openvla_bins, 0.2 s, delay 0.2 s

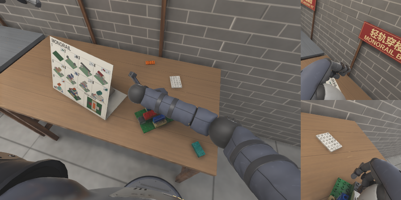R 37 3 728, -3 40 91, 90 -39 20, 48, tips 15 5 124, 15 91 125, 6 44 74, -10 40 66, -22 39 59. L -278 -235 310, 54 -20 82, 72 62 -32, 96, tips 15 12 123, 21 -106 124, 4 -106 125, -13 -107 122, -28 -104 102. Base. Head 13 55. Camera 681, 0 -57 -82

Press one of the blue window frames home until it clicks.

127 124 123 128 128 128 132 128 128 128 128 128 128 128 128 128 128 128 128 128 128 128 128 128 128 128 128 128 255 128 128 128 128 128 128 128 128 128 128 128 128 128 128 128 128 128 128 128 128
